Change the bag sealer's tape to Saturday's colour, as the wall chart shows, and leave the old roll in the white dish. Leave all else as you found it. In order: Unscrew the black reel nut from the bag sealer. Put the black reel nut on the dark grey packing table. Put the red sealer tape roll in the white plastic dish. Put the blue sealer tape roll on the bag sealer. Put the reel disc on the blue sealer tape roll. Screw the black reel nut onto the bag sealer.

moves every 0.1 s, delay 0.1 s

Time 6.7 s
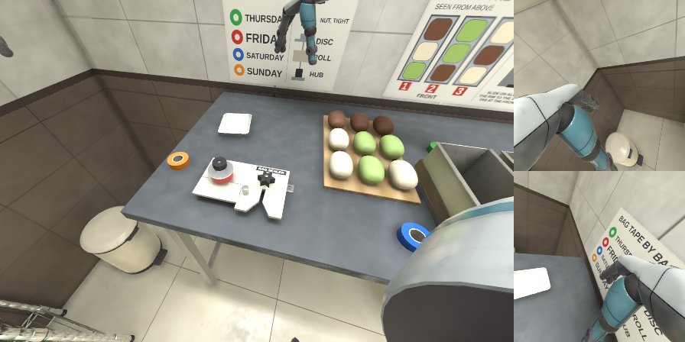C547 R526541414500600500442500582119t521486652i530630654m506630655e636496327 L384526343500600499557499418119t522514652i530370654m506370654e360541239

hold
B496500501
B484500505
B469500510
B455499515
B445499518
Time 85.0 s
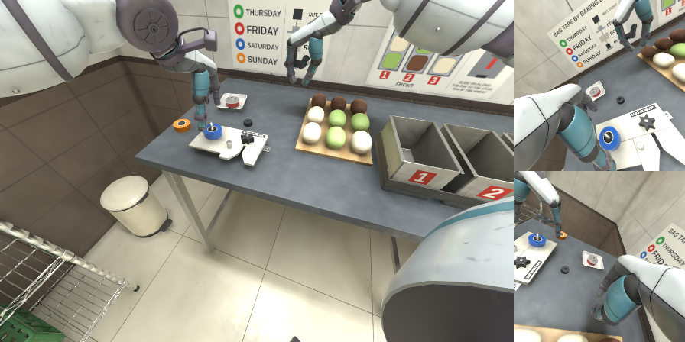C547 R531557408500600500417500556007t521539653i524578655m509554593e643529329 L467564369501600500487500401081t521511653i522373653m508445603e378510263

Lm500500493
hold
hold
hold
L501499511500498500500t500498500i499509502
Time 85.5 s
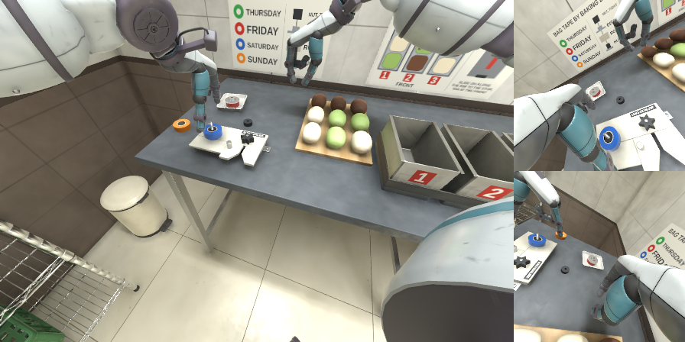C547 R531557408500600500417500556007t521539653i524578655m509554593e643529329 L467564369501600500487500401086t521514652i522371652m508445593e378510263

L503499523500495500500t500495501i500513502
L505499536499494500500t500492502i500515502
L505499544500494501500t500490501i500512500e527500527
L505498550500495501500t500489500i500511500e532498529
L506498552501495500500t500489500i500511497e535501531
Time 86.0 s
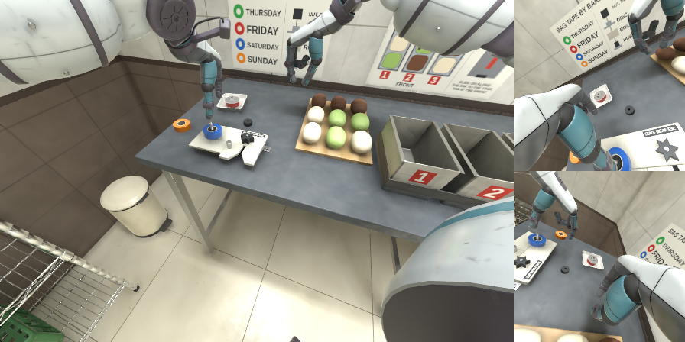C547 R532556407500600500417500556007t521539653i524578655m509554593e643528329 L469562387501600499496499400064t521502653i521390654m508445593e390509275

L506498553501494500500t500490500i501511492e536503529
L506497554502494500500t500490500i502510486e541502531
L506499554501494501500t500490498i502509484
L506499554501494501500t501490491i502509489
L506503553502494501500t502489485i501504495
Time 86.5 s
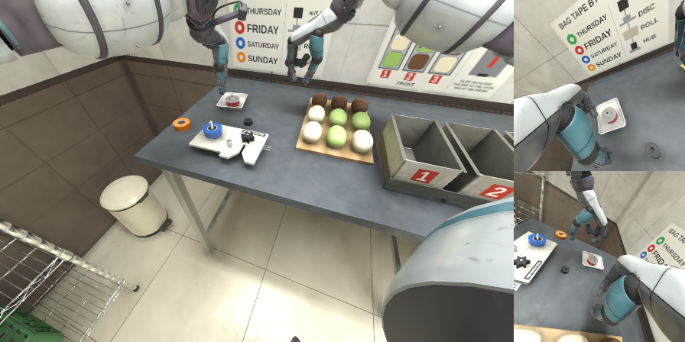C547 R532555407500600500417500556007t521539653i524578655m509554593e643528329 L473561415501600498506498400039t522486651i524408637m508445593e412512291

L505508550502494501500t502490482i500503498
L504519537502494501500t501491487i500503499e540514519
L502527523502494501500t500496494e525512511
L500525510502494501500t500497498
L500518503502495501500i500501500
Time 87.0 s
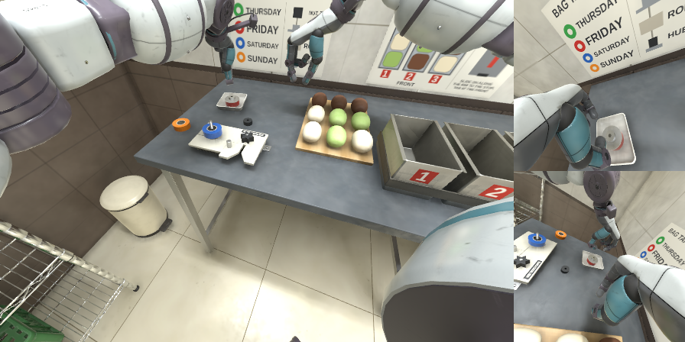C547 R531556407500600500417500556007t521539653i524578655m509554593e643528329 L474571431501600499516498401025t524474633i525413635m508445593e430519300

L500510500t500498500
L500503500501499500500
Lt500498500i500502500m500500499
L500500500i500501500m501500500
L500501500i500501500
L500507500i500499500
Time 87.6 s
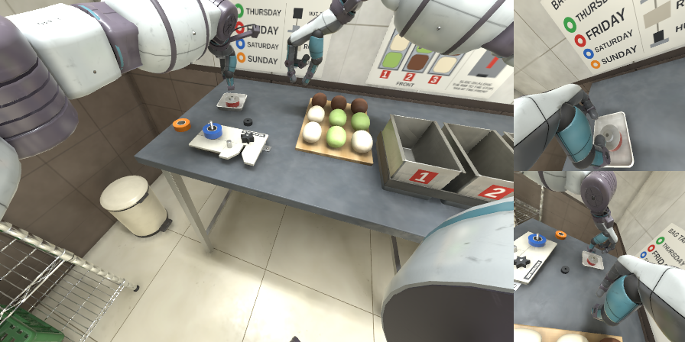C547 R532556407500600500417500556007t521539653i524578655m509554593e643528329 L474574432501600500519500402021t524471633i525414635m509445593e430520300

L500514500t500499500e497512500
L500521500m499500500e497520502
L500524500e497520501
L500520500
L500512499
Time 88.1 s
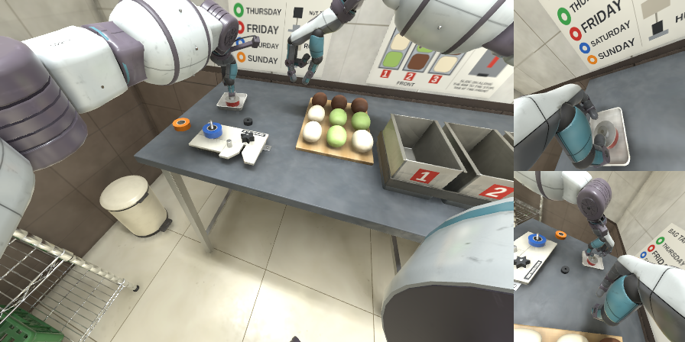C547 R532556407500600500417500556007t521539653i524578655m509554593e643528329 L474582431501600500519500402020t524470633i525413635m508446593e429528300

L500505499
hold
hold
Lt500497500i500503500
Lt500493500i500507500
Lt500490500i501510500
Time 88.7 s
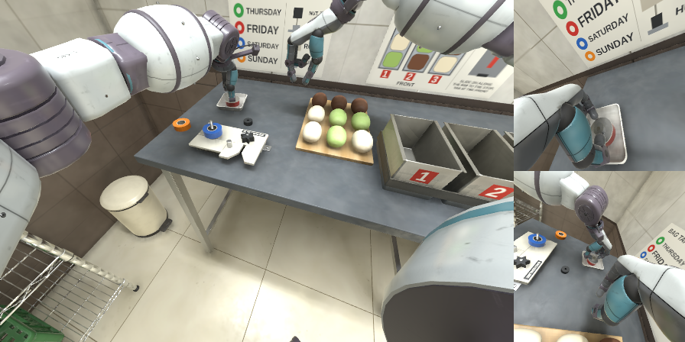C547 R532556407500600500417500556007t521539653i524578655m509554593e643528329 L474584431501600500519500402017t524468633i525416635m508446593e429528300

Lt500490500i501511500
Li500505500
Lt500502500i500501500
Lt501505498i501502498m500500499
Lt501503498i501504497m501500496
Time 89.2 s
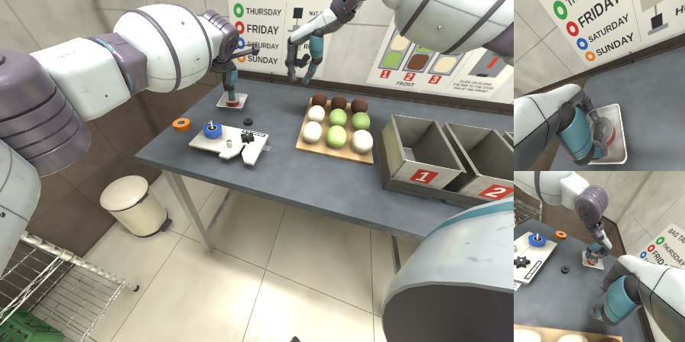C547 R532556407500600500417500556007t521539653i524578655m509554593e643528329 L474584431501600500519500402007t524462634i526422636m508446593e429528300

Lt501497498i501508497
Lm500500496
Lm500500496
Lt499502502i499497503m500501500
Lt499499502i499498503m500500505
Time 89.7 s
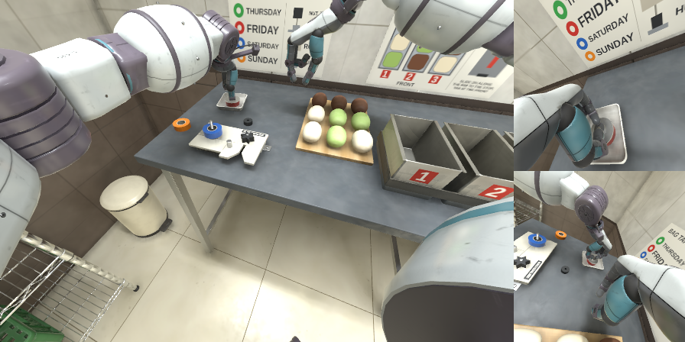C547 R532556407500600500417500556007t521539653i524578655m509554593e643528329 L474584431501600500519500402002t525460632i527430633m509446587e429528300

Lt499496501m500500506
Lt500494500
Lt500497499i500501500
Lt501497499i501503499m500500497
Lt501496498i501505498m500501496
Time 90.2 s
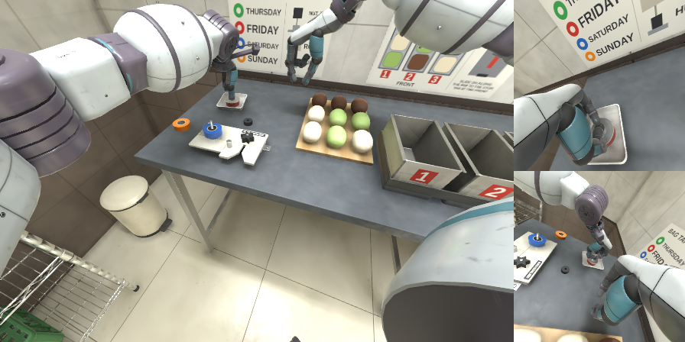C547 R532556407500600500417500556007t521539653i524578655m509554593e643528329 L474584431501600500519500402000t524456633i527430635m509446592e428528300

Lt500500501i500498501m500500499
Lt500500501m500500503
Li499496502
Li499497501
Lt500503500i499495501
Lt499506500i498491501
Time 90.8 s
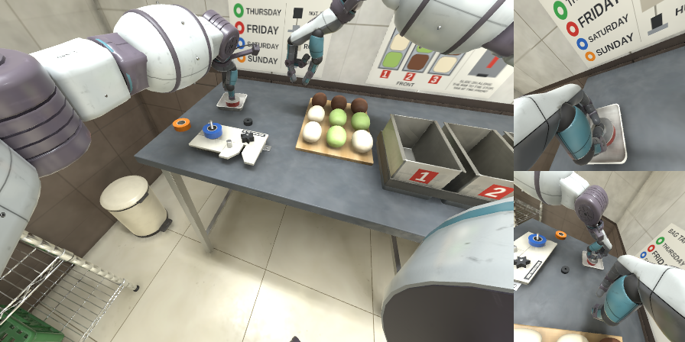C547 R532556407500600500417500556007t521539653i524578655m509554593e643528329 L474584431501600500519500402000t525455633i527429635m509446593e428528300

Lt500509500i498487501
Lt500511501i498484500
Lt500510501i499492500
Lt500508501i500499500
Lt500503500
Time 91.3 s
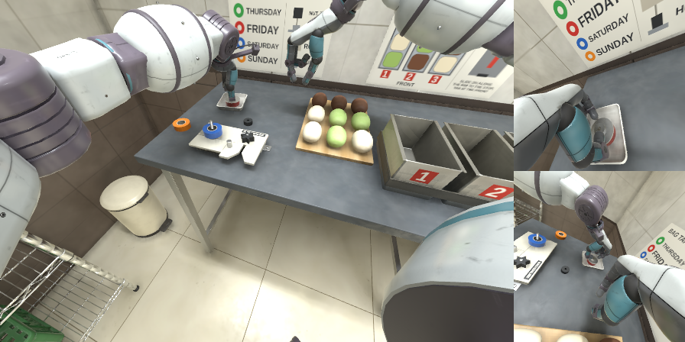C547 R532556407500600500417500556007t521539653i524578655m509554593e643528329 L474584431501600500519500402019t524468634i525412635m509446593e429528300

Lt500500499
hold
L500501500t500499500
L500502500
L500502500
hold
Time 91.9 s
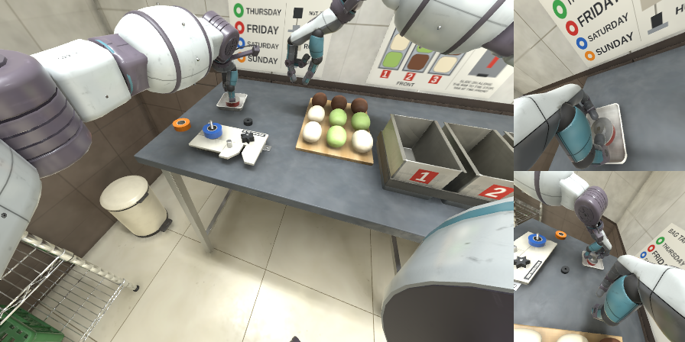C547 R532556407500600500417500556007t521539653i524578655m509554593e643528329 L474585431501600500519500402018t524469633i525415636m509446593e428529300

hold
Lt500498500i500503500
Lt500494500i501506500
Lt500491500i501509500
Lt500490500i501511500
Lt500492500i500505500
Lt500505499i500501499
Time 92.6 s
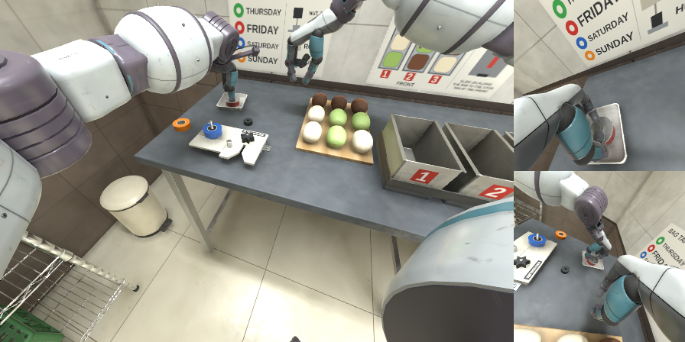C547 R532556407500600500417500556007t521539653i524578655m509554593e643528329 L474585431501600500519500402007t524462635i526423636m509446593e428529300

Lt501503497i501503497m500500498
Lt501500497i501505497m500501496
Lt501496498i501506498
Lm500500496
Lt500495498i501506498m500500496
